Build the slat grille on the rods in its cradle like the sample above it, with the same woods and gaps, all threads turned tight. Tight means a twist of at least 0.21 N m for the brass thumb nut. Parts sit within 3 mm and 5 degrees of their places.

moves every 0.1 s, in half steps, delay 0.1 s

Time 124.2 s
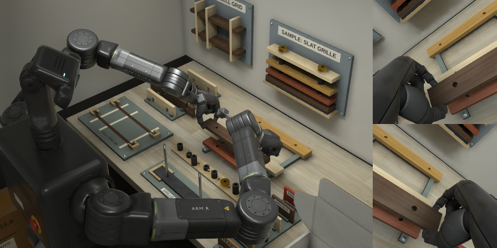C537 R538771557498600505578499562021t515522624i515571625m507544564r490541557l478541551e525733461 L499772606504600496422501438021t515478624i515428626m506456563r490459557l478459551e405701617

R416456434m500501499r500501499e505486456 L418456437r500498499l500499499e449470511
R418454435e504484462 L418454437500502502500e453470509
R418456437498502502500e504484468 L418456437e456474505
R422458439e504484474 L422458439e458474503
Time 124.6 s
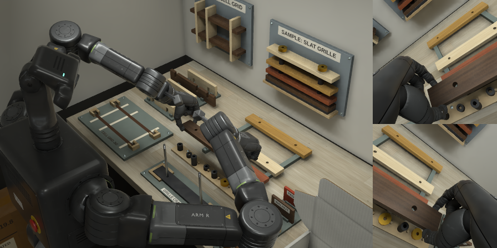C537 R523764546498600505579499562022t515522624i515571625m507545563r490542556l478541551e525731454 L485764595504600496421501439021t515478624i515428626m506455563r490457556l478458551e397697619

R428462443e501484480 L428462443e464476500
R437476452e503490482 L437476452
R452488463 L452490463
R471498478 L471498478
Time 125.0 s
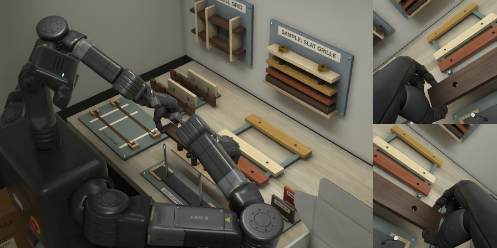C537 R508758534497600504579499561022t515522624i515571625m507545563r490542556l478541551e526728449 L469758583504600496421501439021t515478624i515428626m506455563r490457556l478458551e388692619

R491498491
L498498498
hold
R498498498
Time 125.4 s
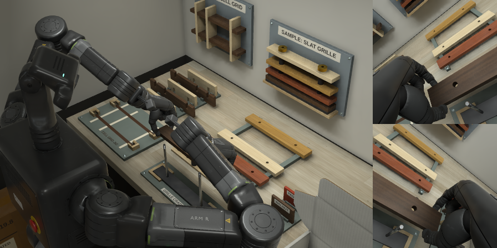C537 R506758533497600504579500561022t515522624i515571625m507545563r490542556l478541551e526728448 L468758582503600496421500439021t515478624i515428626m506455563r490457556l478458551e388692619

R489498491 L489498491
R477498482 L477500482
R473500478 L471500478
R473502480 L471500480
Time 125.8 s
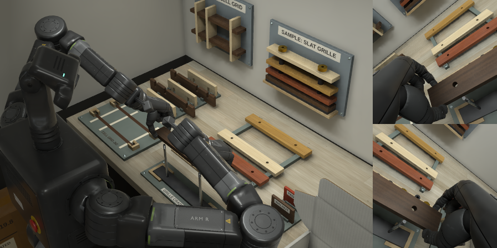C537 R503758530497600504579500561022t515522624i515571625m507545563r490542556l478541551e526728448 L465758579503600496421500439021t515478624i515428626m506455563r490457556l478458551e387692619

R481502487 L481500485
R489502491 L488502493
R496504496 L494504496
R498506498 L498506498
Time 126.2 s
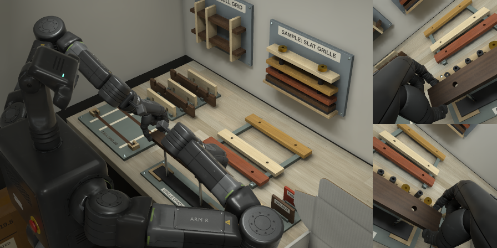C537 R500759528497600504579500561022t515522624i515571625m507545563r490542556l478541551e526729447 L462759577503600496421500439021t516478624i515428626m506455563r490457556l478458551e387693619

R498508500 L500510500
R498510500 L498512500
R498512498 L498512500e502498500
R500514498 L498512500e506502498
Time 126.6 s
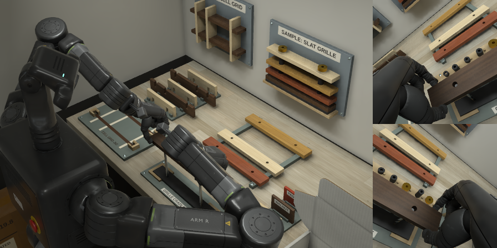C537 R500762529497600504579500561022t515522624i515571625m507545563r490542556l478541551e525730447 L462762577503600496421500439021t516478624i515428626m506455563r490457556l478458551e388694620

R500512498 L498512498e506506500
R500512498 L498512498500498500500
L498508500
hold
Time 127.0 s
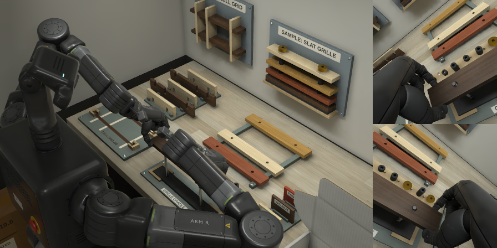C537 R500764528497600504579500561022t515522624i515571625m507545563r490542556l478541551e525732446 L462764577503600496421500438021t515478624i515428626m506455563r490457556l478458551e389695620

R498498500
hold
hold
R498504498 L498504498
R498514498 L498514498
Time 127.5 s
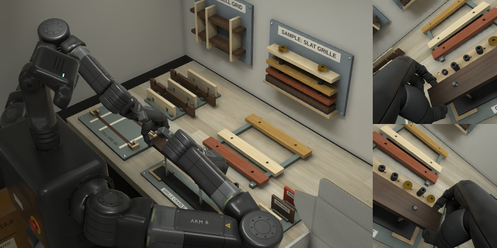C537 R500765529497600504579500561022t515522624i515571625m507545563r490542556l478541551e525732446 L462765577503600496421500438021t515478624i515428626m506455563r490457556l478458551e389695620

R500528498 L500528498
R500540498 L500540500
R500558498 L500558500
R498572498e491532483 L498572500e522542505
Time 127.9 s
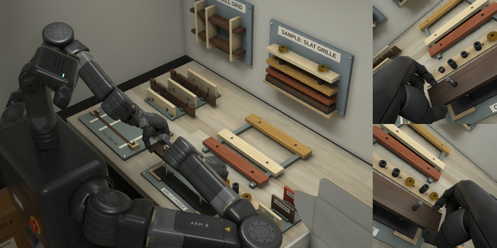C537 R500771528497600504579500561022t515522624i515571625m507545563r490542556l478541551e524735445 L462772577503600496421500438021t515478624i515428626m506455563r490457556l478458551e391699620

R498580500e489536485 L498580500e524546504
R500580500e489536483 L498580500e522550501
R498566498 L498564498e518542501
R498540498 L498540498
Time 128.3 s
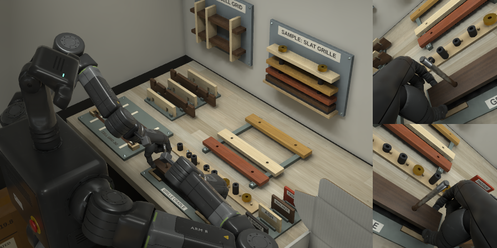C537 R500790528497600503579500561022t515522624i515571625m507545563r490542556l478541551e521744442 L462790577503600496421500438021t515478624i515428626m506455563r490457556l478458551e396710621

R498520498 L498520500
R498510498 L498512500
R500504500
hold
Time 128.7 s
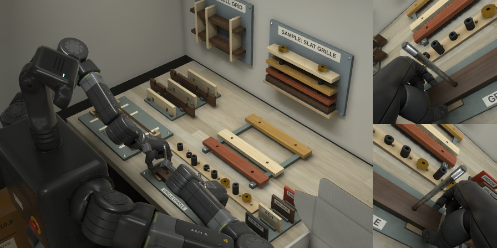C537 R500793528497600504579500561022t515522624i515571625m507545563r490542556l478541551e521746442 L462793577503600496421500438021t515478624i515428625m506455563r490457556l478458551e397713621

L498500500
hold
R498498498500498500500t500513497i502488497r500501500 Lt502489498i501511498
Rt500505499i501495499 Lt500495499i500505499
R500498500500500500500t500499500i500501500r500499500 L498498500t500501500i500499500
R500496500r500499500 Lt500501500i500499500
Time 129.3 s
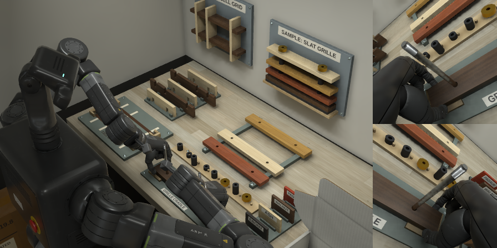C537 R500793528497600504578500562022t515521624i515572625m507545563r490543556l478541551e521746441 L462793577503600496421500438022t515479624i515428625m506455563r490457556l478458551e397713621

Rt500498500i500501500 Lt500502500i500498500
Rt500498500i500502500 Lt500502500i500498500
Rt500496500i500505500m500500501 Lt500504500i500496500m500500501
Rt500495500i500506500m500499505r500498503l501498502 Lt500505500i500495500m500501505r500501502l500501501
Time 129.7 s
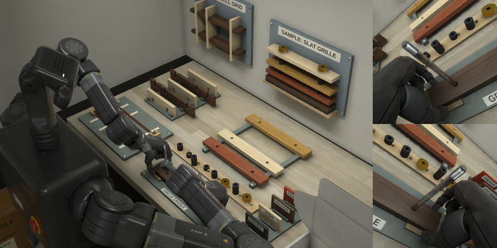C537 R501793528497600504579500562026t515518624i515574626m507545563r490542556l478541551e521746441 L462793577503600496422500438026t515481624i515425626m506455563r490457556l478458551e397713621

Rm500498507r500499506l500498505 L500496498m500500506r500502506l501502505
R500480500i500502500m500498508r500499505 L500482500m500500506r500501505l500502504
R504458502m500500506 L502464502500502498500m500500506r500503504l501502506
R527456520506494504500r500500502l501500502 L511460515494508498500m500501505r500502504
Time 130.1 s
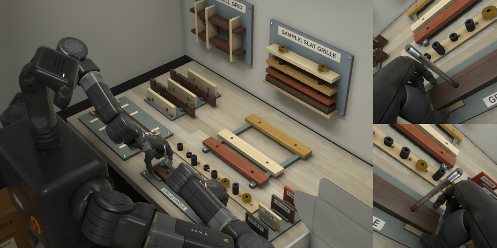C537 R501789529497600504579500562032t515514624i515579625m507543572r490540562l478539556e521744442 L462790577504600496421500438032t515485624i515421625m506456571r490459561l478461556e395711621

R555472544509486511500m500501502r500500502 L524468530486516495500l501500504e447476507
R562486570515480517500r500500502l500500502 L533482542481522491500l500500502e435482508
R548492591517478519500r500500502l500500502 L537492547479526489500r500499501e444496504
R515496603519478519500r500500502 L539496549479526489500r500499501e460496503
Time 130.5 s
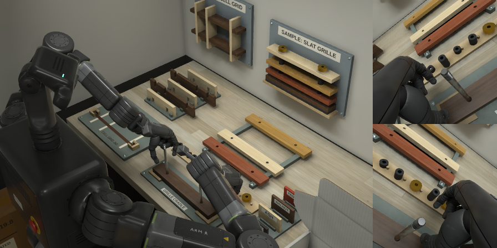C537 R510785539487599510572502570033t515514624i515579625m506544574r490540564l478539558e522741441 L468786583507599485414498448032t515485624i515421625m506457574r490461565l479461559e387707623

R483498609519478519500l501500501 L539498549479526491500r500499501e474500502
R463498608517480517500 L539496547481526491500e488506501
R459498602515480515500 L537496545481526489500e496514502
R462498588515482513500 L535494540483524489500e500518502
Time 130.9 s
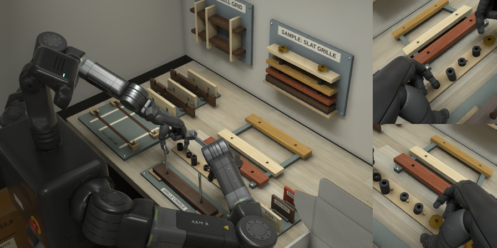C537 R507785562472594518560502580033t515514624i515579626m506544574r490540566l479539559e522744453 L476785593508595469406497466032t515485624i515421625m506457574r490460566l478461559e381707623

R471498570513486511500 L534496538483520491500e506534502
R481498541508494507500 L523496524488514493500
R491500515
hold
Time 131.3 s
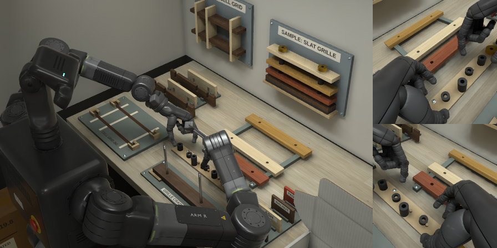C537 R502785575465591522553501585033t515514624i515579626m506544574r490540566l479539559e521746465 L482785600509591459403500478032t515485624i515421625m506457574r490460566l478461559e382713624

L498496494
hold
hold
R500500498
R500500496 L500498498
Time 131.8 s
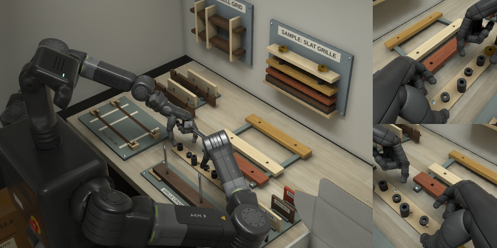C537 R502785575465591522554500584033t515514624i515579626m506544574r490540566l479539559e520746465 L482785599509591459403500478032t515485624i515421625m506457574r490460566l478461559e382713624

hold
L500498496
hold
hold
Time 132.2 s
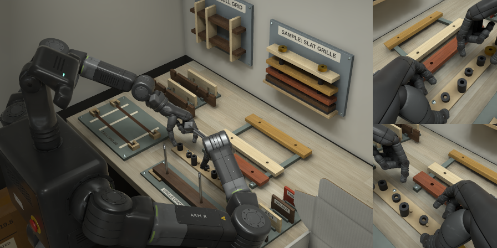C537 R502785574465591522554500584033t515514624i515579626m506544574r490540566l479539559e520746465 L482785599509591459403500478032t515485624i515421625m506457574r490460566l478461559e382713624

R495508510t500504500i500496500 L509508491t500496500i500504500
R491520521t500505500i500495500 L515520483t500495500i500505500
R491534521500498502500t500505500i500495500 L515534483i500505500
R493542514t500504500i500495500 L511542487t500496500i500505500
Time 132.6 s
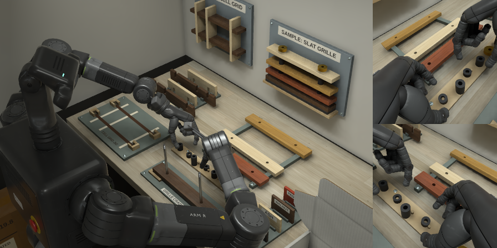C537 R501787577465591522554500584028t515517624i515576626m506544574r490540566l479539559e520748467 L484787598509591459402500478028t515483624i515424626m506457574r490460566l478461559e384714623

R498538504502500500500t500504500i500496500e492514503 L505540492t500496500i500504500
R498528500t499500500i500498500 L502528496t499500500i500502500
R500514498t500505499i501494499m500500499r500500499 L500514498t500495499i500506499m500500499r500500499l500500499
Rt500502500i500499500m500500501r500500501 Lt500499500i500501500m500500501r500500501l501500500
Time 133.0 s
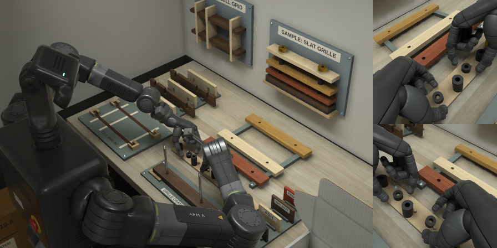C537 R500795579464591522553500585022t515521624i515572626m507544574r490540566l479539559e518751469 L486795596509591459402500478021t515479624i515428626m506457574r490460566l478461559e388717623

Rt500503499i500496499m500499500r499500500 Lt500497500i500504500m500500501r500500501
Rt499500500i499502500m500500501r500500501 Lt500501500i500499500l500500501
hold
Rt500499501 L498498498
hold
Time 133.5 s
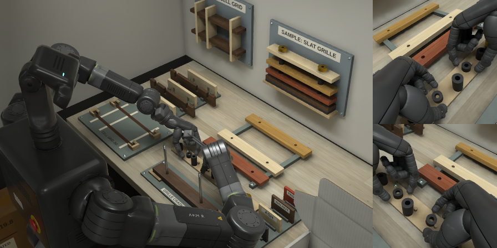C537 R500796579464591523553500585019t515523624i515570625m507544574r490540566l479539559e518751469 L486796596509591459403500478020t515477624i515429625m506457574r490460566l478461560e388718623

R498496498 L498496498
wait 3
Rt500507499i500496500 Lt500496500i500505500
hold
Rt500506500i500496500 Li499500500
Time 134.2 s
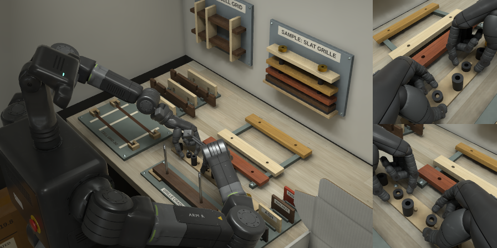C537 R500795579464591523553500585016t515526624i515569625m507544574r490540566l479539559e518751469 L486796596509591459403500478017t515476624i515430626m506457574r490460566l478461560e388718623

Rt500503500i500496500 L498498498t500497501i500498500
Rt500503500i500496500
Rt500504500i500496500 Lt500496500
Ri500496500 Lt500494500
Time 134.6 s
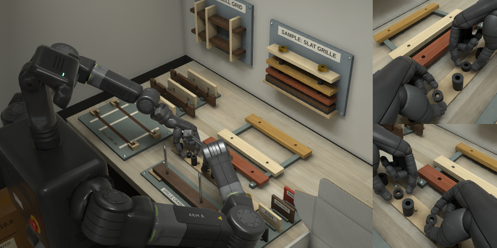C537 R500795579464591523553500585008t515531624i515564625m507544574r490540566l479539559e518751469 L485795596509591459403500478014t516472625i515430625m506457574r490460566l478461560e388718623

Rt500501500i500498500
Rt500504499i501495499m500500499r500500499 Lt499495500
Rt501509497i502490497m500500497r500500497l500500498 Lt499495500
Rt501514495i502487495 Lt499495500
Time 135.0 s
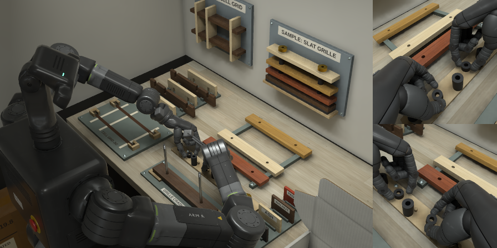C537 R500795579464591523553500585006t515532624i515562626m507544574r490540566l479539559e518751469 L485796596509591459403500478009t516468625i515430626m506457574r490460566l478461560e388718623

Rm500500497r500500497l501500497 Lt499497499i500502500
Rt501514496i502487496m500500497r500500497 Lt500492497i501508498m500500498r500500498l501500498
Rm500500497r500500497l501501498 Lt500487495i501513497m500500497r500500497l501500497
Rm500500497r500500497l500500498 Lt500486495i501512497m500500497r500500497
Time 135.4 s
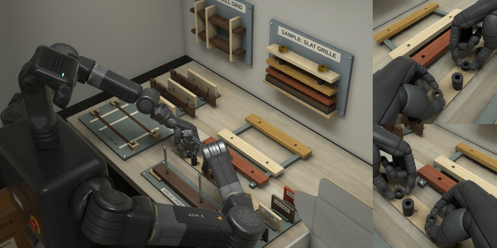C537 R500795579464591523553500585005t516533624i516562625m507544569r491540561l480539556e518751469 L485796596509591459402500478004t516465624i516435624m506457573r490460565l479461558e388718623

Rm500500497r500500497l500500498 Lt500486495m500500497r500500497l501500497
R500484496 L502486498i501510497m500500497r500500497
R500462496m500500497r499501497l500501498 L502464498m500500497r500500497l501499498
R501442490 L498440496m500500497r500500497l500500498
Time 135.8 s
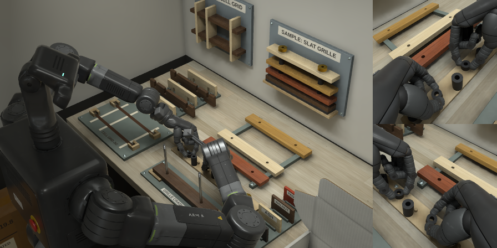C537 R500794579464591523553500585005t516533624i516562625m507544567r491540559l479540553e518751469 L485794596509591459403499478003t515464624i515436624m507457569r490460561l479461555e388718623

R502434476m500500497l500501498 L493428489t501487496m500500497l500500498e482462501
R503430452 L479424477m500500497r500499497l500500498e474458500
R507434422t501513496m500501498r500502499l500501499 L463418459t501492498i501507499m500500497l500499498e460456499
R508436404e507476450 L451414449t501494498i501506499m500499498e448458497
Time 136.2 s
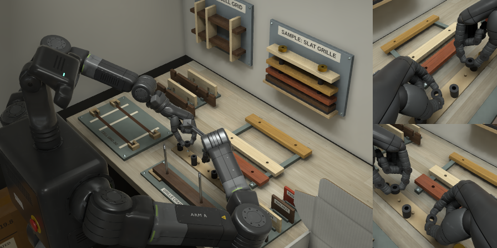C537 R501779570464591523553500585005t516533624i516562625m507544563r490541557l478541551e522744460 L481778592509591459403500478003t515463624i515435625m507457565r491459558l479460553e381708623

R509438398e514460407 L450412445t501492497i501507498m500499498r499499499l500499499e448460495
R507444398 L452424445t501491497i501510497r499499499l500499499e452472495
R511438400 L455426447t501490497i502511497m500499499e456472493
R506442404 L461448451t501488496i502512497r500499499l500499499
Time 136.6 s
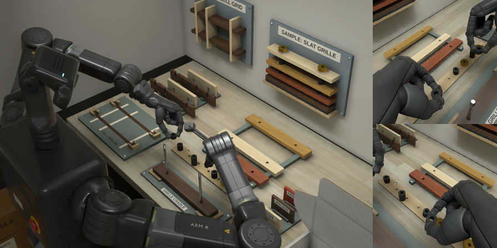C537 R503766549465591523553499585005t516533624i516562625m507545562r490542556l478542551e524735441 L471762581510591459403500477003t515463624i515435625m507455563r490458557l478459551e370701622

R504444408 L469474454
R491458425 L480492465r500499499
R473478452 L491498481t501492498i501508498
R469492480 L498498496t501496499i501504499r500499500
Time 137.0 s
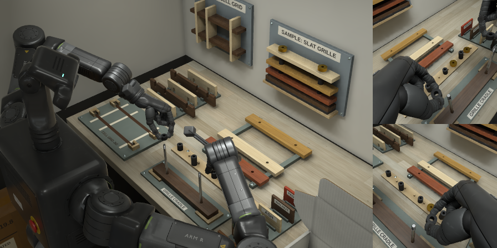C537 R502758535465591523553499585005t516533624i516562625m507545562r490542556l478542551e521730428 L467758574510591459403500478004t515463624i515435625m507455563r490457556l478458551e368700622

R482498495 Lm500500501r500500501l500500501
Lm500500502
Lr500500501l501501502
hold
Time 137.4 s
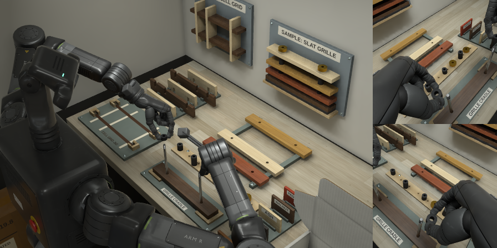C537 R499758533464591523553500585005t516533624i516562625m507545562r490542556l478542551e521730426 L467758575509591459403500478005t515464624i516434625m507455564r490457557l478459552e368700622

hold
hold
R498500500
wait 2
R498498500
hold
R498498500 L498498498
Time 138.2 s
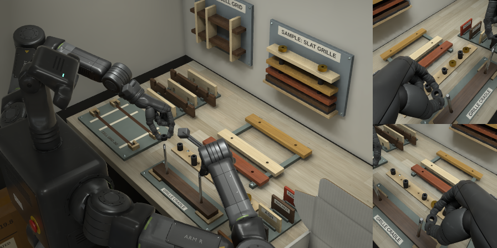C537 R499758533464591523553500585005t516533624i516562625m507545562r490542556l478542551e521730426 L467758574509591459403500478005t515464624i516434625m507455565r490457557l479459553e368700622

R492498503 L499500490500500498500
R483500509 L499500480500500496500
R481502511500500498500 L499500478500500496500
R483502509 L499500480502500496500
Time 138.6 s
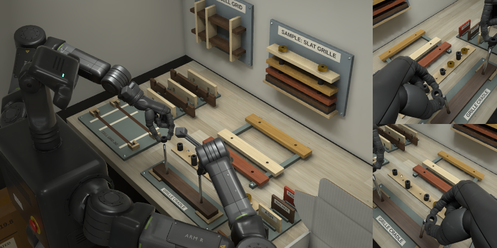C537 R496759535465591523553500585005t516533624i516562625m507545562r490542556l478542551e522731428 L467759571511590459403502478005t515464624i516434625m507455565r490457557l479459553e369700622

R488502505502500498500 L499502486
L499502492
R498504500 L498504496
R498506500 L498508498
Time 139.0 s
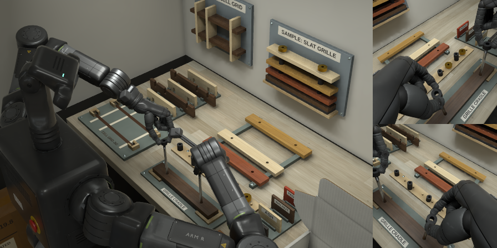C537 R495759536465591523553498585005t516533624i516562625m507545562r490542556l478542551e522732429 L467759570512591460403503478005t515464624i516434625m507455565r490457557l479459553e370701622

R498510500 L498510500
R498512500 L500512500
R500514498 L500514500
R500514498 L500514500
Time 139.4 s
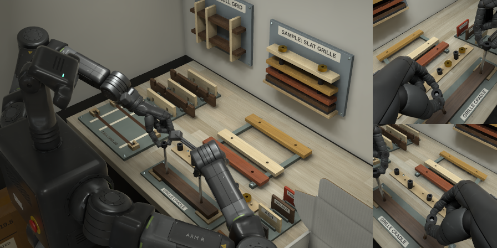C537 R495762536465591523553499585005t516533624i516562625m507545562r490542556l478542551e521733429 L467762570512591460403503478005t515464624i516434625m507455565r490457557l479459553e371702622

R500512500 L498512500
R498510500 L498510500
R498506500 L498506500
hold
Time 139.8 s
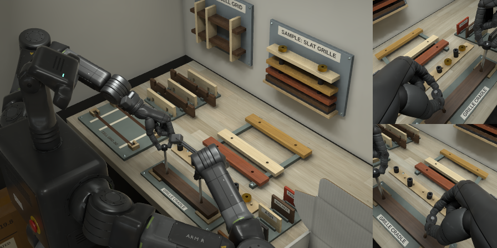C537 R495764536465591523553499585005t516533624i516562625m507545562r490542556l478542551e521734429 L467765570512591460403503478005t515464624i516434625m507455565r490457557l479459553e371703622

hold
L500498498
hold
R500500498 L500500500
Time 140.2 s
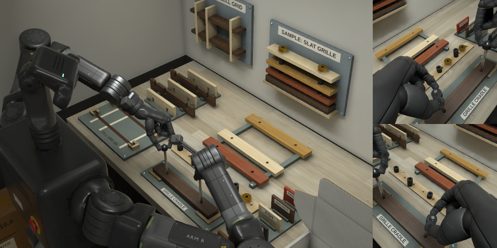C537 R495764536465591523553498585005t516533624i516562625m507545562r490542556l478542551e521734429 L467765570512591460403503478005t515464624i516434625m507455565r490457557l479459553e371704622

R500506498 L498506500e504496498
R500514500 L498514500
R498524500 L500524498
R498536500 L500536498
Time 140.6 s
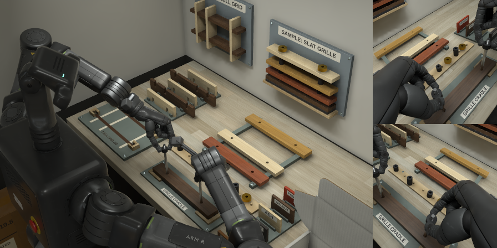C537 R495767536465591523553498585005t516533624i516562625m507545562r490542556l478542551e521735428 L467768570512591460403503478005t515464624i516434625m507455565r490457557l479459553e372704623

R498558500e492518493 L500556500
R500572500 L498572500
R500576498 L498576500
R498568498 L498568500
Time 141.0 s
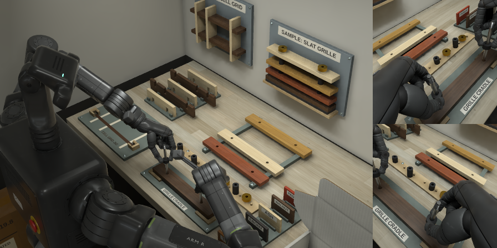C537 R495781536465591523553499585005t516533624i516562625m507545562r490542556l478542551e519740427 L467781570512591460403503478005t515464624i516434625m507455565r490457557l479459553e374713624

R498550500 L500550500
R500530500 L498530500
R500516498 L500516500
R498508498 L500508500
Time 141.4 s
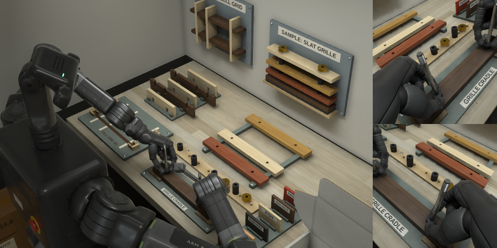C537 R495789536465591523553498585005t516533624i516562625m507545562r490542556l478542551e517744427 L467789570512591460403503478005t515464624i516434625m507455565r490457557l479459553e376718624

hold
R500500500 Lt501495499i500506499m500501501r500501500
Lt502494498i501508498m500501500l500499499
Lt502492498i501509498m500500499r500500499
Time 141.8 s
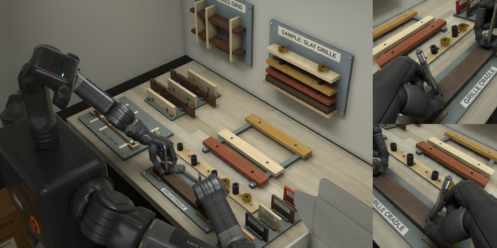C537 R495790536465591524553498585005t516533624i516562625m507545562r490542556l478542551e517744427 L467790570512591460403503478004t516464624i515434625m507456565r490458558l479459552e376719624

Rt501510497i501489497 Lt501494498i501507498
Rt500503499i500496499 Lt500498500i500502500m500499500r500499500l500501500
R500498500t500499500i500501500 L498498498t499501500i500499500m500500501r500500501l500501501
Rt500499500i500501500 Lt499502500i500498500
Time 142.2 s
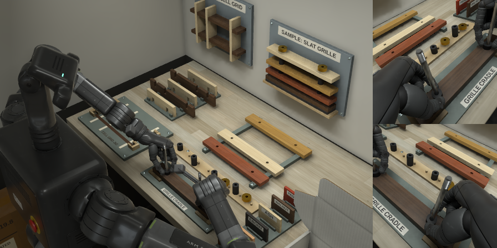C537 R495789536465591523553498585007t516532624i515563625m507545562r490542556l478542551e517744427 L467790570512591460403503478005t516464624i515433625m507455564r490457557l478459552e376719624

Rt500499500i500502500 Lt499502500i500498500
Rt500498500i500502500 Lt500503500i500498500
Rt500493500i500506500m500500502r500499501l500499501 Lt500509500i500495500m500501502r500501501l501500501
Rt500488500i500511500m500499506r500497503 Lt499520500i500489500m500501505r500500503l500500503
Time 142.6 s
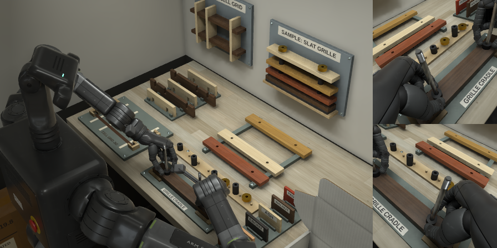C537 R495790536465591523553498585012t516529624i515566625m507545563r490542556l478541551e517744427 L467790570512591460403503478010t516468624i515430625m507456565r490458558l478459553e376719624

R500496498t500487500i500512500r500498506l501498505 L500498502t499523499i500489500m500500506r499500504
R509492493m499500506l501499504 L497492512t499513500i500494500m500500506r500500504l500500503
R523484485m499500506r500500503 L494484528t500503500i499500500
R539474483498502500500m500499505r500500502l501499503 L497472544502498500500t500497501i500502500m499500503r500500502l500500502e480462499
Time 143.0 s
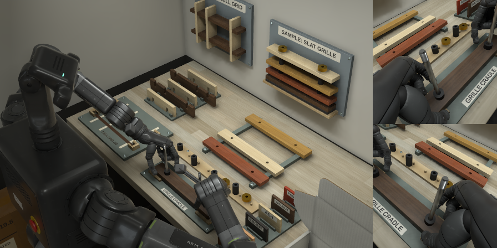C537 R496789535465591523553498585029t516517624i515578626m506544570r490540562l479540555e517744426 L467789571512591460403503478034t515487624i515420625m507456572r490458562l478460556e375718624

R553468487496504498500r500500502 L506468557504494502500r500500502e490454497
R565476514493510491500r500500502l500499502 L534476560510486507500m500500501e520462499
R575488543487516485500m500500501r500500502l500500502 L560490562517480509500r500501501l501500501e558476498
R578500559485520483500r500500502 L576500559519476511500r500501501e576488497
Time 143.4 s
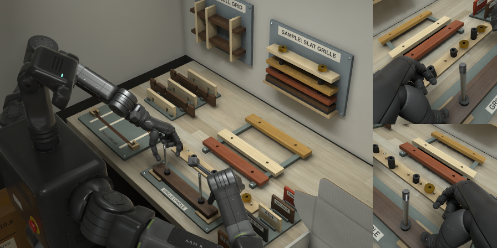C537 R510784537472594520559500581030t516516624i515578625m507543574r490540565l479538558e520739428 L473784585512594467405501469030t515484625i515422625m506456574r490458565l478460558e378709623

R580502563483522483500 L580500561519474511500l500501501e581488493
R578502563483522483500 L578500559521472511500r500501501l500501501e587490488
R574500561485522483500 L576500557521474511500e589488482
R574498559485522483500 L577498555521474509500e590486476
